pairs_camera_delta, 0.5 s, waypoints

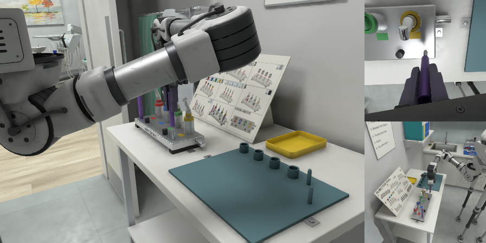R -32 -44 870, 5 95 32, 65 21 -73, 14. Base. Camera 370, -5 -95 -32

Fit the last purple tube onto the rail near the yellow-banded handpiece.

position x=+2 y=+9 z=+2 grip=-5 | base forward=+0 left=+0 turn_left=+0.0
